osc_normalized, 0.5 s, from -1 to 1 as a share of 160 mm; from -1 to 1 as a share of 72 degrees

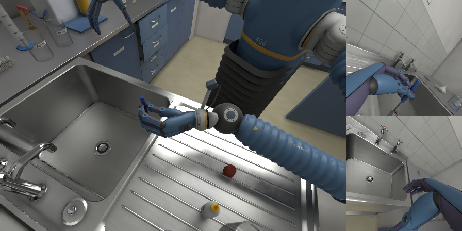R 700 -311 448, 0 0 -100, 100 0 0, 116, tips 15 -27 139, 23 111 142, 6 111 142, -11 112 137. L 769 78 384, 35 -92 -17, -94 -34 -5, 7, tips 15 -30 145, 23 -52 141, 6 -51 142, -11 -47 138. Camera 881 359 748, -36 -47 -80, -83 55 5

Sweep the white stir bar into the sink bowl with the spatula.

[-0.004, -0.005, 0.001, 0.000, 0.000, 0.000, -1.00, 0.000, 0.000, 0.000, 0.000, 0.000, 0.000, 0.000, 0.000, 0.000, 0.000, 0.000, 0.000, 0.015, -0.032, 0.000, 0.000, 0.000, 0.000, 1.00, 0.000, 0.000, 0.000, 0.000, 0.000, 0.000, 0.000, 0.000, 0.000, 0.000, 0.000, 0.000]
